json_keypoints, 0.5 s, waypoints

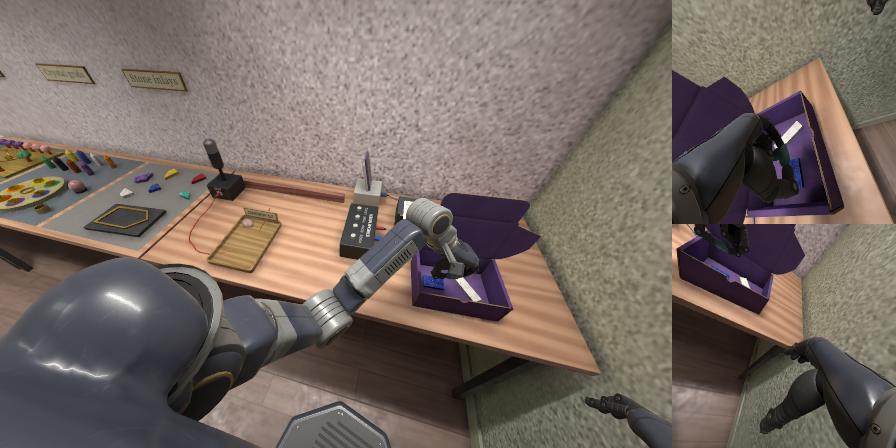R 324 -322 130, 0 0 -100, 100 0 0, 96, tips 15 -12 123, 21 106 124, 4 106 125, -13 107 122, -28 104 102. L 537 -57 111, 0 0 -100, -55 83 0, 18, tips 17 -23 106, 18 -66 108, 6 -45 65, -10 -42 58, -22 -41 53. Base. Head 30 44. Camera 104 40 627, 62 36 -70, 50 -87 0
{"right": {"points": [324.0, -322.5, 250.4, 265.7, -322.3, 130.5, 381.7, -322.4, 130.3], "thumb": [14.9, -12.0, 123.1], "index": [21.1, 105.6, 124.2], "middle": [3.9, 106.3, 125.3], "ring": [-12.6, 106.7, 121.6], "little": [-28.2, 104.3, 102.2]}, "left": {"points": [537.1, -57.4, 230.5, 526.5, -41.7, 110.6, 547.4, -72.9, 110.5], "thumb": [16.9, -22.8, 106.5], "index": [17.8, -66.2, 108.0], "middle": [6.3, -44.5, 65.0], "ring": [-10.5, -41.8, 58.2], "little": [-21.8, -41.2, 52.6]}, "base": [0.0, 0.0, 0.000], "head": [0.524, 0.772]}

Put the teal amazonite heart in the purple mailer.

{"right": {"points": [323.8, -322.4, 250.4, 265.6, -322.3, 130.5, 381.6, -322.4, 130.3]}, "left": {"points": [537.2, -58.0, 178.9, 527.6, -44.0, 59.0, 546.2, -71.5, 58.9], "thumb": [17.1, -24.2, 105.5], "index": [18.5, -61.6, 106.4], "middle": [6.3, -44.6, 65.0], "ring": [-10.6, -41.9, 58.2], "little": [-21.4, -40.8, 52.8]}, "base": [-0.1, -0.1, 0.000]}
